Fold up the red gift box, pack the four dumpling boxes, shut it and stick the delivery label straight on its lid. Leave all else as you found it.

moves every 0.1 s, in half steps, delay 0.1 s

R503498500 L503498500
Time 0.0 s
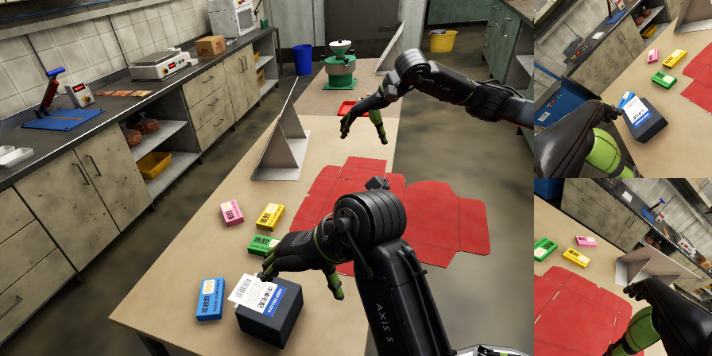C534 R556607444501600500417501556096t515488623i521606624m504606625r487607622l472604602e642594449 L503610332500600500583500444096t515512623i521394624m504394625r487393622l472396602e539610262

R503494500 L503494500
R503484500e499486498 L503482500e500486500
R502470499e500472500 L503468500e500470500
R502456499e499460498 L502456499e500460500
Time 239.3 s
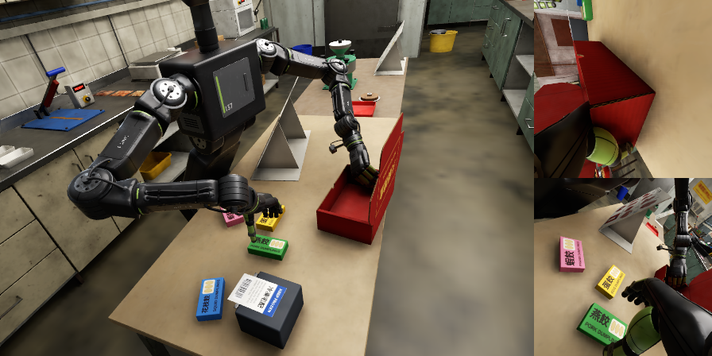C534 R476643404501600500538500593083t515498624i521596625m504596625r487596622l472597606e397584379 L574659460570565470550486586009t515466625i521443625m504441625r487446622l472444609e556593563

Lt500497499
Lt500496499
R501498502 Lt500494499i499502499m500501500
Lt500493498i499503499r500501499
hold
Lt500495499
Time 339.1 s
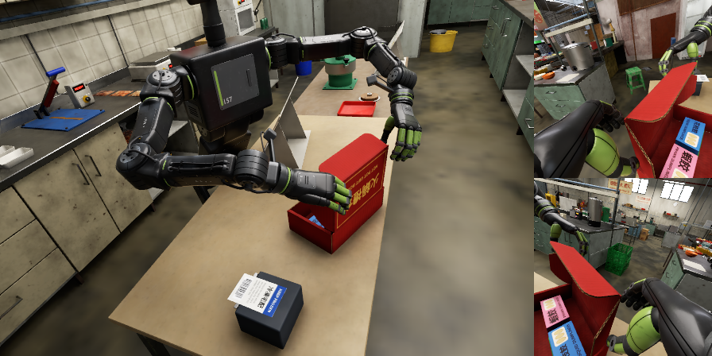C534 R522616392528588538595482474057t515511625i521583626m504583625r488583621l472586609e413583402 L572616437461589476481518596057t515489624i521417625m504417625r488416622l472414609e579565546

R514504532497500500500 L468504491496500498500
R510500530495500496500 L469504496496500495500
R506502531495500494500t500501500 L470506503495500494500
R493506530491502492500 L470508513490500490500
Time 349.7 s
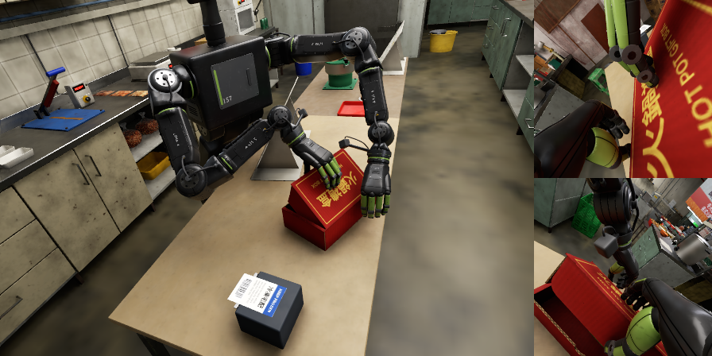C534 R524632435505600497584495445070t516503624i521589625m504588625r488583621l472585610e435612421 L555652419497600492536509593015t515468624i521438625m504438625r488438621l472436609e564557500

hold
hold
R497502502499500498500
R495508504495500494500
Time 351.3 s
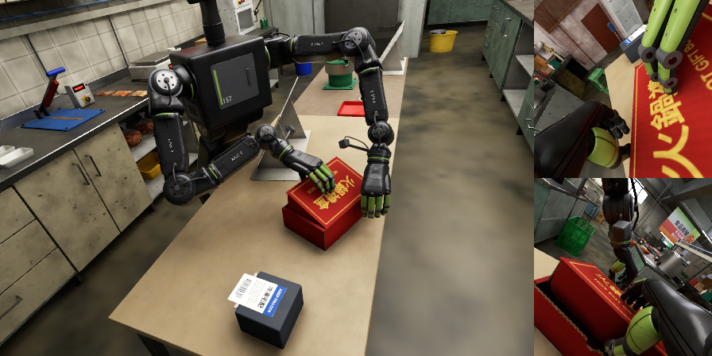C534 R522640437527595483579468448069t515504625i521588625m504588625r488583621l472585610e421620426 L555652419497600492536509593015t515468624i521438625m504438625r488438621l472436609e564557500

Rt500506500i499495500
Rt500504500i500496500
R495504504t500501500i500499500m500499500
R494502505502500503500t500499500i500501500m500501500r500501500l500501500
R492500506509500516500t500497500i500503500m500503500r500504500l500504500
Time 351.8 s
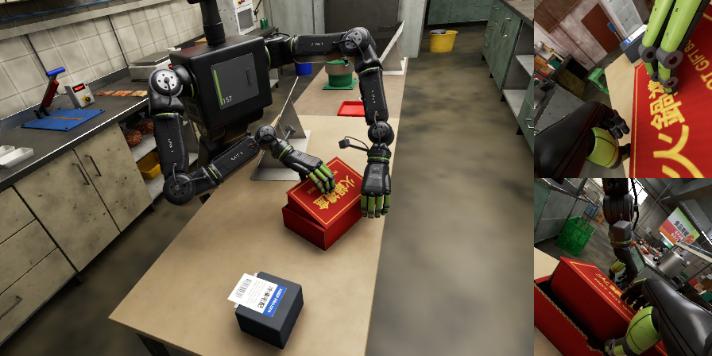C534 R522640437527595483579468448069t515504625i521588625m504588625r488583621l472585610e421621426 L555652419497600492536509593015t515468624i521438625m504438625r488438621l472436609e564557500

R492498506518500527500t500496500i500504500m500504500r500506500l501502500e533480485
R492498506520500530500t499488499i500514500m500514500r500517500l500513495
R492498506519500528500t499487498m500515500l500514494
R493500508518500527500t499493499i499509498m500514500
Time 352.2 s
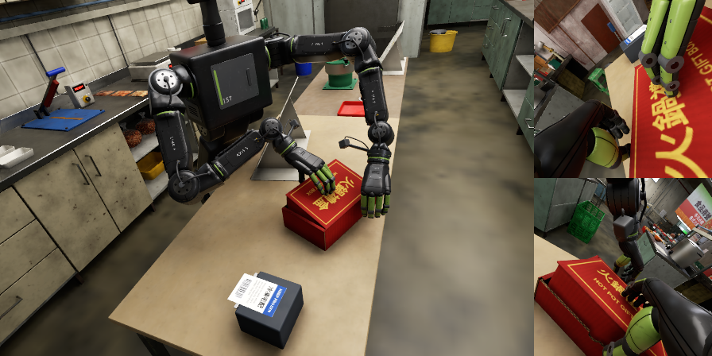C534 R520640438512599492583485446084t516497625i522597625m504596625r488590622l473589609e426618424 L555652419497600492536509593015t515468624i521438625m504438625r488438621l472436609e564557500

R493500508517500525500t500499500i499502499m500507500r500506500
R493502508515498523500m500502500l500502499
R495502506514498522500m500499500
R496506505513500520500i501500500m500496501
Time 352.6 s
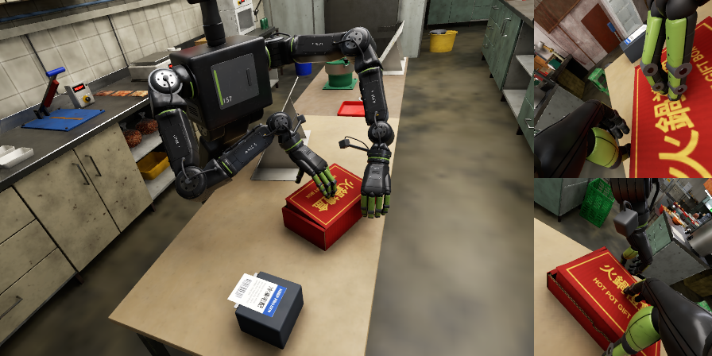C534 R518640440493600505583509446096t515490624i520605624m504612624r488604622l472602603e433615423 L555652419497600492536509593015t515468624i521438625m504438625r488438621l472436609e564557500

R496508505511500517500m500494501 L498494501
R497508502507500512500m500491502 L502480499
R497508502506500508500i500501500m500490502 L505464494
R497506502m500491502 L510450487e496476498
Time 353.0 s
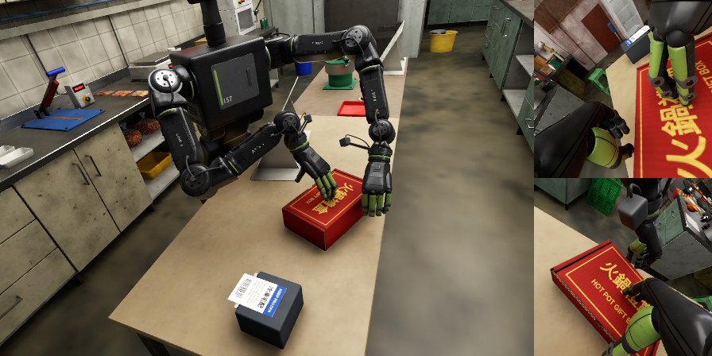C534 R518641440483598511582521446096t515490624i521603625m504609624r488604622l472603603e437614424 L556649419497600492536509593015t515468624i521438625m504438625r488438621l472436609e564555501

R495506504m501491501 L514438482e497476500
Rm501491501 L519430478e497474502
R495502504 L519430478e497478502
R495490504m500494502 L513454487
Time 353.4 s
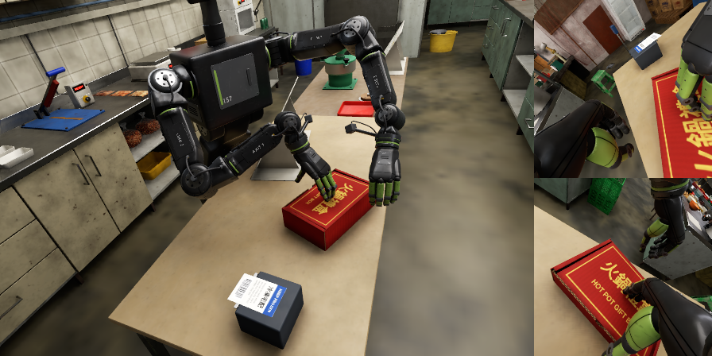C534 R518641440482598512582521446096t515490624i521604625m504603625r488604622l472603603e437613424 L560636415497600492536509593015t515468624i521438625m504438625r488438621l472436609e563549501

R497470502
R498434501m500502500e522468483
R500414503m500504499e529444468
R500440503m500505499e519454473
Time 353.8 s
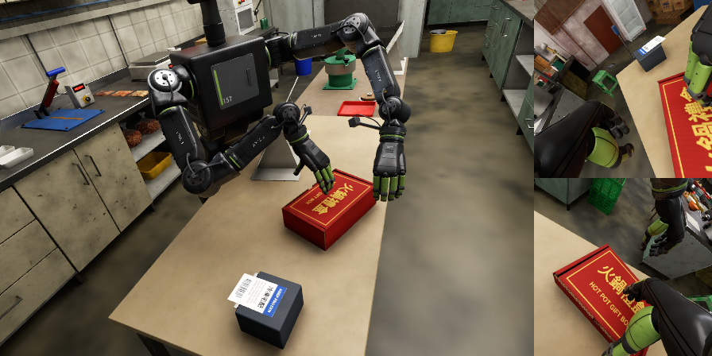C534 R518632440482598512582522446096t515490624i521604625m504600626r488604622l472603603e440610422 L561633413497600492536509593015t515468624i521438625m504438625r488438621l472436609e563547502

R498478501
R496496501
hold
R493500498499500498500t500507501i500494501m500494500r500494500l500496502
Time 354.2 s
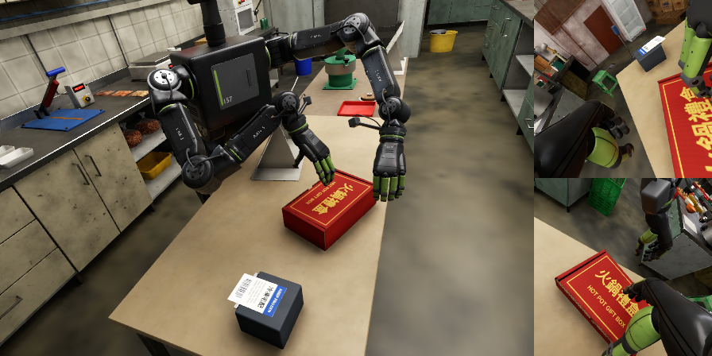C534 R518627440481597512582522447096t515490624i521604625m504604625r488604622l472603603e442605419 L561633413497600492536509593015t515468624i521438625m504438625r488438621l472436609e563547502

R467504483494496489500t500513501i500487501m500488500r500488500l500491504
R436508466490494477500t500513500i500487500m500488500r500489500
R422510457488492471500t500510499i500490499m500488500r500489500l500494503
R419512456488492471500t500509499i500491499m500488500r500488500l500488503
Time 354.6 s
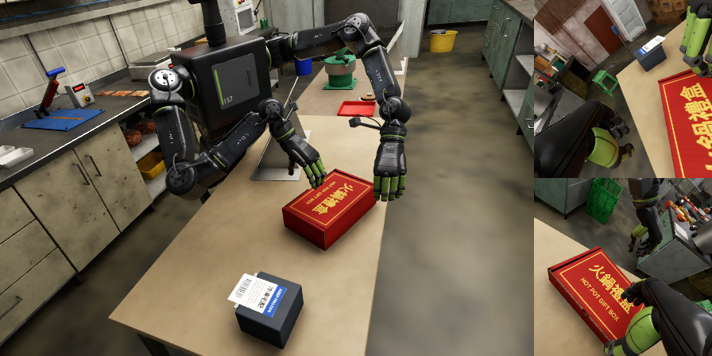C534 R509629435492599507585510448073t515503625i521590626m504592625r488593622l472594607e431607416 L561633414497600492536509593015t515468624i521438625m504438625r488438621l472436609e563547502

R420512455489494473500t500514500i500488500m500488500r500488500l500482502
R423514455488494474500t500514500i500487500m500488500r500488500l500486501
R424514457488492474500t500511500i500488500m500488500r500488500l500490499
R424512457489492473500t500509500i500493500m500493500r500490500l500496500
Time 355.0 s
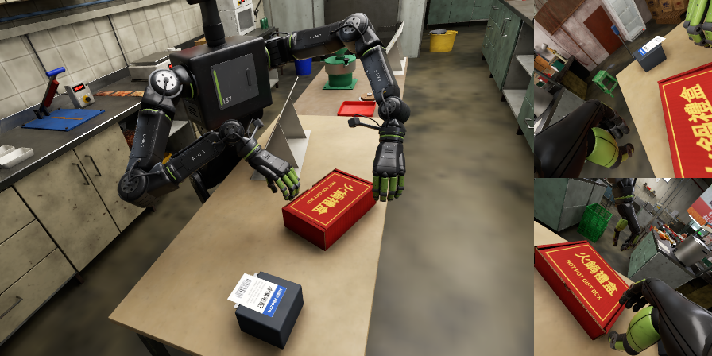C534 R495631426510599499587491452048t515516624i521578625m504579625r488580622l472578609e398608415 L561633413497600492536509593015t515468624i521438625m504438625r488438621l472436609e563547502

R428512455488492471500t500506499m500498499l500496500e360432531
R431512452487492473500t500501500i500497500m500497500l500497500e379420532
R436512449488494471500t500502500m500498500
R442514447488494471500t501514497i500491498m500494499
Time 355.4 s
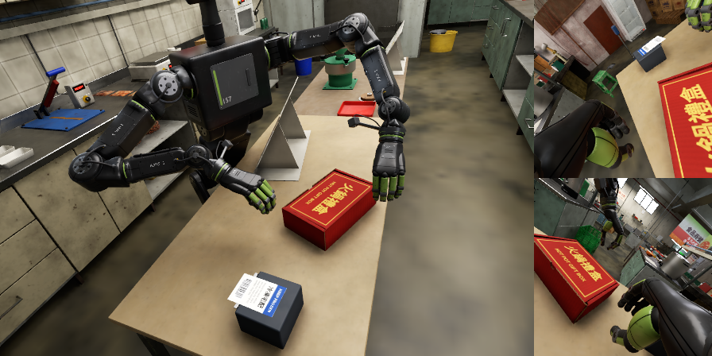C534 R478634414533594491585466460032t515524624i521570625m504571625r488570622l472572609e368594422 L560633413497600492536509593015t515468624i521438625m504438625r488438621l472436609e563547502

R449514443488492474500t500504500i500497500m500499500
R456512443491492474500t500498500i500501500
R461514439491492474500t499493502i500504501m500501501
R459518433488492474500
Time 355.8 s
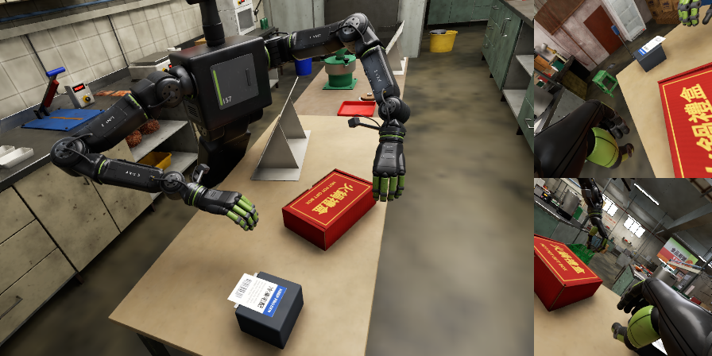C534 R468637400552584486578447468026t515528624i521567625m504569625r488570622l472572609e355585430 L561633413497600492536509593015t515468624i521438625m504438625r488438621l472436609e563548501

R459518426487492473500e500576553
R460516425489492473500e516580543
R461516426489494473500e531574524
R464516427488494471500
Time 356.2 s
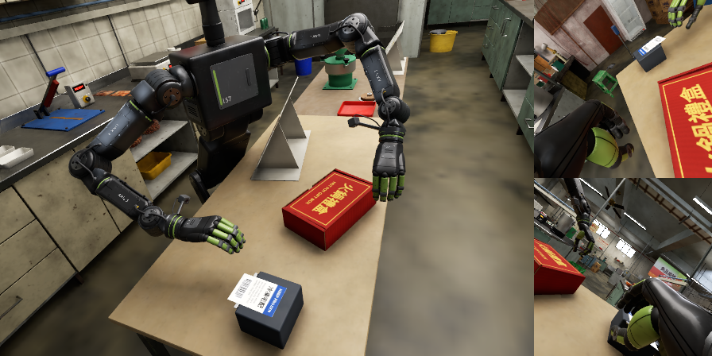C534 R460641384568571483567430477029t515525625i521569625m504569625r488570622l472572609e355600440 L560633413497600492536509593015t515468624i521438625m504438625r488438621l472436609e563547501

R465514424487492473500
R466516425488492474500
R476510453492496483500
R492502486
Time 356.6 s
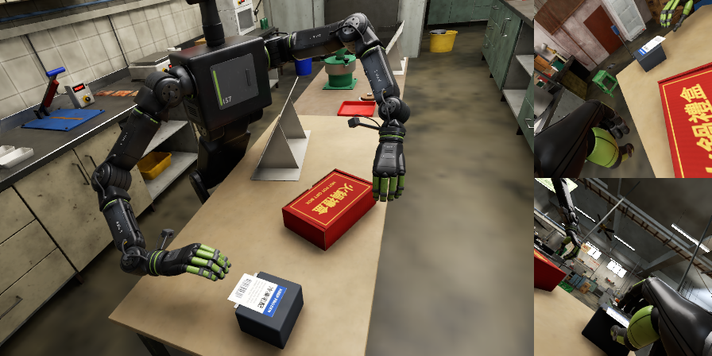C534 R453644369581555481554417487029t515525625i521569625m504569625r488570622l472572609e366612439 L560633413497600492536509593015t515468624i521438625m504438625r488438621l472436609e563547501

hold
R500496503500500500500
hold
hold
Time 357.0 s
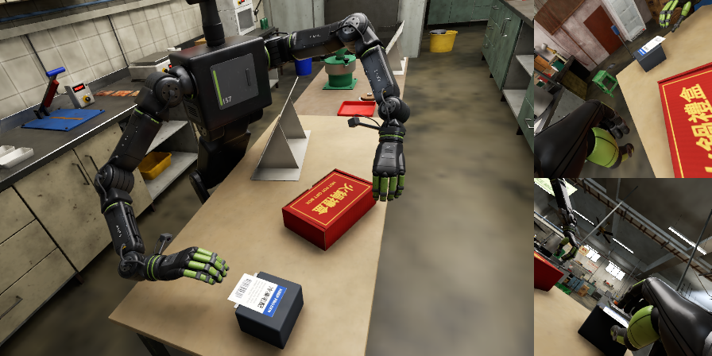C534 R452644367583553481551415488029t515525625i521569625m504569625r488570622l472572609e368613437 L560632414497600492536509593015t515468624i521438625m504438625r488438621l472436609e563547502

hold
hold
R501496504
R501496504
R501496504
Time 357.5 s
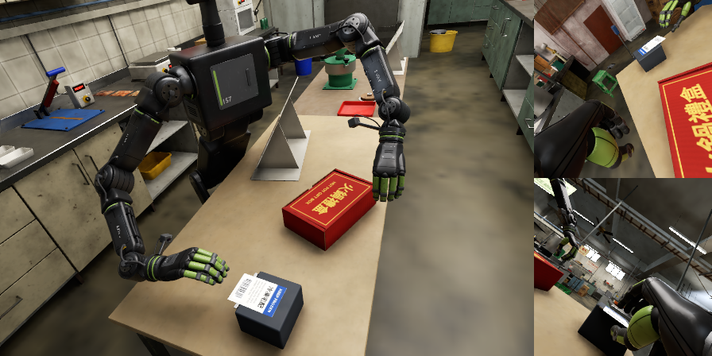C534 R452644367583553481551415488029t515525625i521569625m504569625r488570622l472572609e368613437 L560633413497600492536508593015t515468624i521438625m504438625r488438621l472436609e563547502

hold
hold
R517508492
R533518485
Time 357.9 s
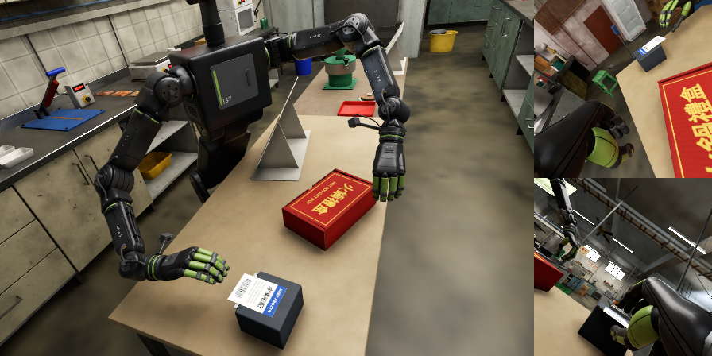C534 R453644367583553481552415488029t515525625i521569625m504569625r488570622l472572609e368613437 L560633413497600492536509593015t515468624i521438625m504438625r488438621l472436609e563547502

R538512484
R532504486
R529500488
R526500491
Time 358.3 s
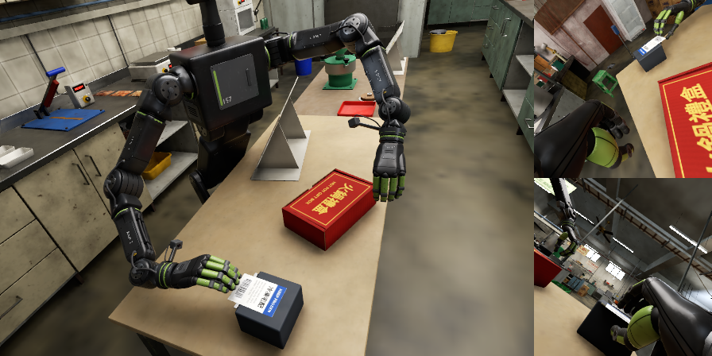C534 R460647362583553481551415488029t515525625i521569625m504569625r488570622l472572609e376616434 L561633413497600492536508593015t515468624i521438625m504438625r488438621l472436609e563547501

R514498495
R504496499
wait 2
Rt500506500i500496500m500495500r500495500l500495500
hold
